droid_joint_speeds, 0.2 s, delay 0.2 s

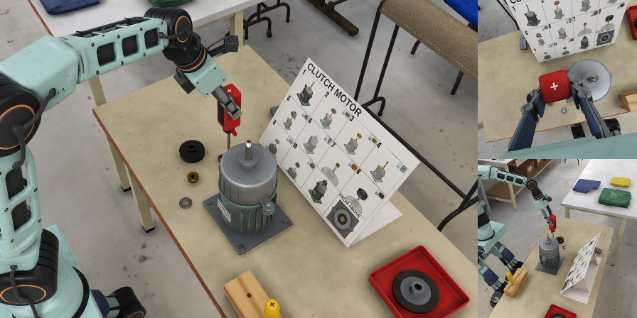R joints 22 8 45 105 -20 47 33, 533 141 351, 42 0 -91, 0 -100 0, 41. Torso joints 307. Base. Camera 140 -520 1130, 33 52 -79, 84 -54 0

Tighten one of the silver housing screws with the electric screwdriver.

[0.23, 0.07, 0.28, 0.04, -0.14, -0.03, 0.12, 0.79, -0.003, 0.000, 0.000, 0.00]
